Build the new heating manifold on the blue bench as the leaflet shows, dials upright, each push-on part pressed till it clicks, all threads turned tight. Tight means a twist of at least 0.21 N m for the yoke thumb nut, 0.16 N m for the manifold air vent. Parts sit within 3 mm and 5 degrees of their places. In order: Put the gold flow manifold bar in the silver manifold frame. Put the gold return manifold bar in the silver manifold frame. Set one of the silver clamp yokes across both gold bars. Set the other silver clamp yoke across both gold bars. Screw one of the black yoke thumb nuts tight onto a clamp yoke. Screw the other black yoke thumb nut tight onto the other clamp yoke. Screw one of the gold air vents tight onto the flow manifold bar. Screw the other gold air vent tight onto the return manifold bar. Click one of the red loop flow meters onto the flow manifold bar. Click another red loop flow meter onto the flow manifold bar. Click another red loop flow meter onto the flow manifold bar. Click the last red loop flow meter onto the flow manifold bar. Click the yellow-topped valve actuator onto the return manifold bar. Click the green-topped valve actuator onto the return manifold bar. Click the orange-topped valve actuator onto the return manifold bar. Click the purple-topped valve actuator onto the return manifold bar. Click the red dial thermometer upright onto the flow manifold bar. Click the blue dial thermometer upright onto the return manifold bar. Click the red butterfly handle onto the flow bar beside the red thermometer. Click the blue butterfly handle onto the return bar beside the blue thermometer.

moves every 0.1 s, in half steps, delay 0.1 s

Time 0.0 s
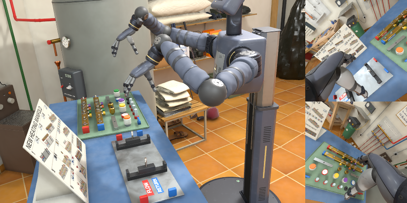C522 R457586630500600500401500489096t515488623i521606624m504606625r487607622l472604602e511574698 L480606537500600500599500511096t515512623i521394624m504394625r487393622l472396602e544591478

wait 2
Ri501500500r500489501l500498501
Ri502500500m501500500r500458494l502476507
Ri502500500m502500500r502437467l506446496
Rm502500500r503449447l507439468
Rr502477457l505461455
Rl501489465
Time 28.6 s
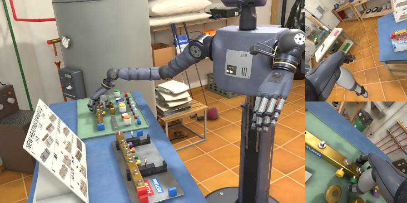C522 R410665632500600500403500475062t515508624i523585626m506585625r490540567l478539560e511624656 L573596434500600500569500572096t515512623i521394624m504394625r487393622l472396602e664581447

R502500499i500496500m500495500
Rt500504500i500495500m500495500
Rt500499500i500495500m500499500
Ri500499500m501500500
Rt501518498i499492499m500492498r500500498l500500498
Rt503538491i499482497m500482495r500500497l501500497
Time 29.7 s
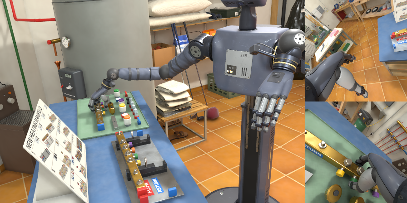C522 R410665632501600501403501475048t515516625i524579626m507579625r490540562l479540556e511623656 L573596434500600500569500572096t515512623i521394624m504394625r487393622l472396602e664581447

R512406477
R529394455499500503500r500501497l500500498
R545412431
R554442415r500501498l500501498e506500506
R558466410e505504501
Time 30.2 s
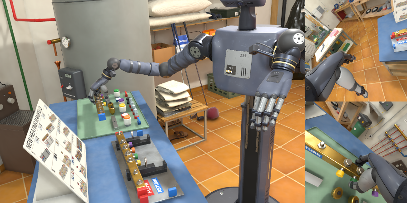C522 R415647623500600500403500475047t515516625i525578626m507579626r490541558l479540553e510620658 L573596434500600500569500572096t515512623i521394624m504394625r487393622l472396602e664581447

R557476408e501506497
R559480407498498501500r499501499l500501499e496504493
R562484405e489502490
R562484405e483500487
R561484406t506549479r500502499e475496482
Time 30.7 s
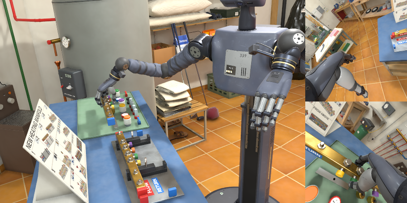C522 R431643599500600500403500475047t515516625i525578626m507579626r490542557l478541551e510621657 L573596434500600500569500572096t515512623i521394624m504394625r487393622l472396602e664581447

R559484407500498500500e468494477
R559484407e462494471
R559484407498498501500e460498461
R559484407
R561484406
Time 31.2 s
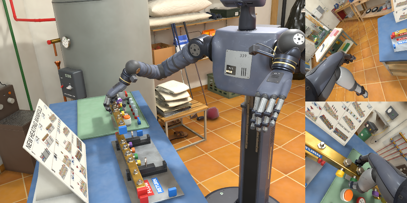C522 R446642573500600501404500474047t515516624i525578626m507579626r490543556l478542551e501621649 L573596434500600500569500572096t515512623i521394624m504394625r487393622l472396602e664581447

R561484406
R559484407498498501500
R559484407
R561482406
R561482406498498501500t507549480
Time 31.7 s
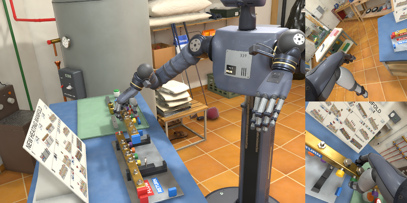C522 R464641545500600501404500473047t515516624i525578626m507579626r490543556l478542551e492630621 L573596434500600500569500572096t515512623i521394624m504394625r487393622l472396602e664581447

R559484407
R560486409
R560486409497498499500e490490404
R558492410e475466419
R556500414e483466424
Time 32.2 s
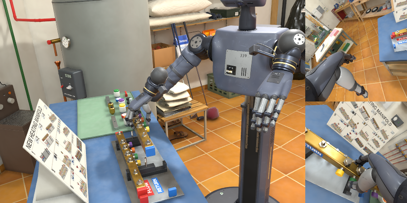C522 R478639522500600500404500472047t517516625i525578626m507578626r490543556l478542551e491632598 L573596433500600500569500572096t515512623i521394624m504394625r487393622l472396602e664581447

R550516424e503486431
R543536435498498501500e519508449
R530546457e521518473
R515542482e516516495
R504526500e507510508
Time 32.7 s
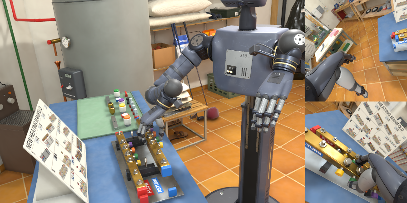C522 R490648503500600500404500471047t517516625i525578626m507578626r490543556l478542551e493630583 L573596433500600500569500572096t515512623i521394624m504394625r487393622l472396602e664581447

R500506504e501504506
Rt503550479e498500501
hold
hold
hold
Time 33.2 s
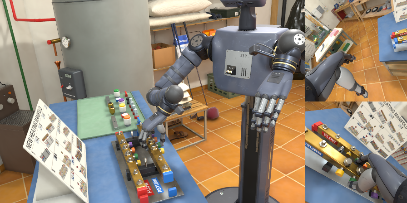C522 R490653503500600500404500471047t517516625i525578626m507578626r490543556l478542551e494632584 L573596433500600500569500572096t515512623i521394624m504394625r487393622l472396602e664581447

hold
R502488503
R502486503
hold
hold
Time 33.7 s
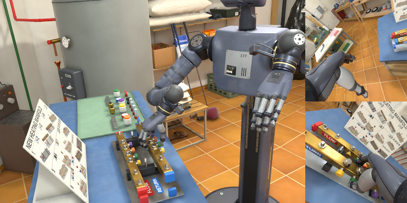C522 R490652503500600500404500471047t516516625i525578626m507578626r490543556l478542551e494632584 L573596433500600500569500572096t515512623i521394624m504394625r487393622l472396602e664581447

hold
R504498502504500502500
R505504501506500503500
R504506500
R503506501
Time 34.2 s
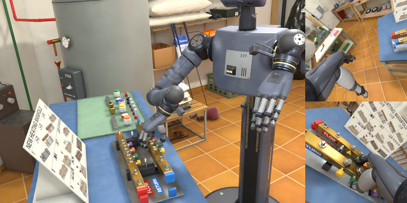C522 R490654503500600502404500471047t516516625i525578626m507578626r490543556l478542551e494632583 L573596433500600500569500572096t515512623i521394624m504394625r487393622l472396602e664581447

R503508501
R501508502
R501506502
R501506502
R503502501
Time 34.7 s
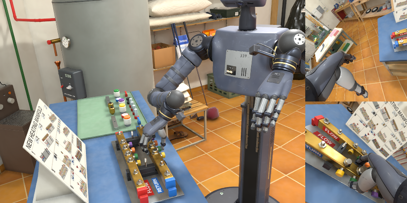C522 R490658503499600503404500471047t516516625i525578626m507578626r490543556l478542551e495633584 L573596433500600500569500572096t515512623i521394624m504394625r487393622l472396602e664581447

R503500501
hold
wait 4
R503492501
hold
hold
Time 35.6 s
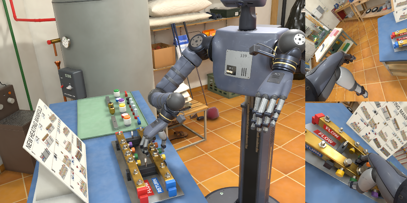C522 R491660503499600503404500471047t516516625i525578626m507578626r490543556l478542551e496634585 L573596433500600500569500572096t515512623i521394624m504394625r487393622l472396602e664581447

R501500502t502527494i498486498m499486496
Rt501500500i500500501m500499500
Rt500499500i500502500m500501500
Rt500498500i500502500m500502500
Rt500497499i500503499m500503499
Rt500491499i500507499m500507499r500499502l500499501
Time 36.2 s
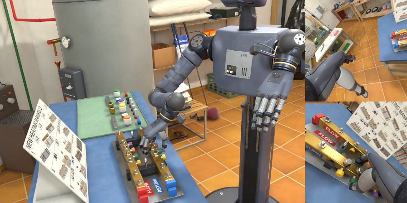C522 R491660503499600502404500471053t516513625i524581626m507581626r490543556l478542551e496634585 L573596434500600500569500572096t515512623i521394624m504394625r487393622l472396602e664581447

Rt500490500i500509500m500509500r500496504l501497503
Rt499495500i499504500m499505500r500499505l501498505
Rt499500500i499499500m499500500r500499503
Rt499503500r500501504l500500502
Rt500502500m500498500r500501503l500500502
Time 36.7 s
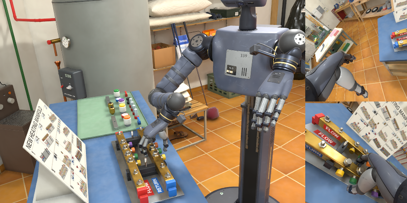C522 R491660503499600502404500471067t515505624i524587625m506588625r490541561l479539556e496634585 L573596434500600500569500572096t515512623i521394624m504394625r487393622l472396602e664581447

Rr500501503
R500488500r500500502l501500502
R500468500
R500452500r500499501l500500502
R500448500r500499501e485478483
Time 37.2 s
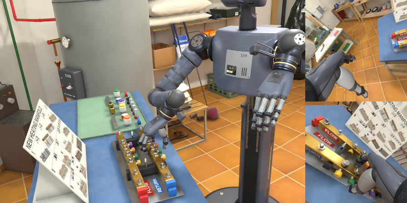C522 R491656503499600503404500471065t515507624i524586625m506586625r490542565l479539558e495633584 L573596434500600500569500572096t515512623i521394624m504394625r487393622l472396602e664581447

R500458500l500500501
R500480500r500499501
hold
hold
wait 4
R496482505t500509500i500492500m500492500
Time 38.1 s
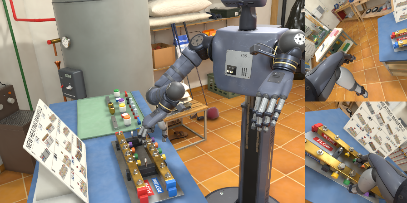C522 R491649503499600503404500471065t515507624i524586625m506586625r490540566l479539559e493630581 L573596434500600500569500572096t515512623i521394624m504394625r487393622l472396602e664581447

R489464516t500513500i500488500m500488500e482480506
R474462543t500512500i500488500m500488500e471474533
R459470568t500501500i500499500m500499500e469480565
R450484585500502500500t501512498i500494499m500494498r500500499l500500499e473486588
R446496590t500501500i500496500m500496500r500501500l501500500
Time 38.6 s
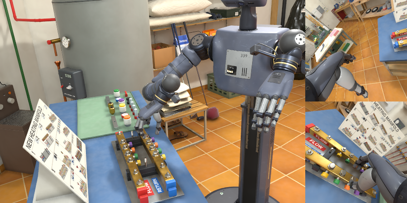C522 R485642511499600502404500471041t515518624i524575625m506575625r490540566l479539559e488626589 L573596433500600500569500572096t515512623i521394624m504394625r487393622l472396602e664581447

R445502591498502501500t500503500r500501500
R446506590t500509498i499495499m500496499r500500499
R447508592t502529491i499486496m499487495r500500497l500500498
R446508590500502500500t500503500i500498500m500498500r500499500l499500500
R446508590t499489503i501505502m500504502r500500501l500500501e506444615
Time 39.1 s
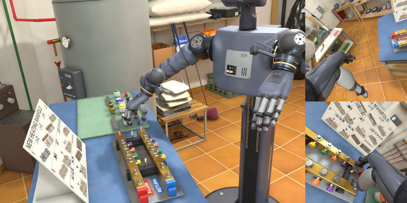C522 R471642536498600501404499472018t516533621i523565624m506566623r490540565l479539559e485621618 L573596434500600500569500572096t515512623i521394624m504394625r487393622l472396602e664581447

R446510590498502501500i501509502
R446510590m500504501
R447510592498502501500
R447508592
R446508590
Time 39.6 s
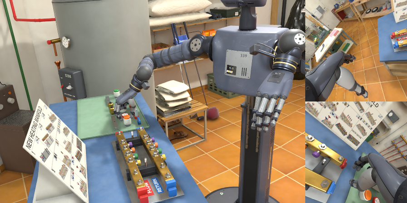C522 R456645561498600500404498474033t515523624i524571625m506570625r490540566l479539560e489600648 L573596434500600500569500572096t515512623i521394624m504394625r487393622l472396602e664581447

R446510585499502503500
R448514582e517360509
R454520579e518406503 Le503496501
R456528575498502501500
R463542564
